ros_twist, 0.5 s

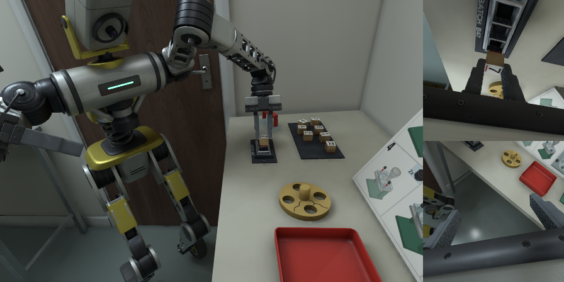R 370 -183 270, 19 77 -61, 93 6 36, 110. L 350 327 79, 30 -29 -91, 70 71 0, 27. Camera 802 -188 452, -72 49 -49, 61 78 -11

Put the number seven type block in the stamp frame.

right_twist: {linear: {x: 0.000, y: 0.000, z: 0.000}, angular: {x: 0.00, y: 0.00, z: 0.00}}
right_gripper: {position: 0.110}
left_twist: {linear: {x: -0.004, y: 0.000, z: -0.010}, angular: {x: -0.01, y: 0.02, z: -0.01}}
left_gripper: {position: 0.018}
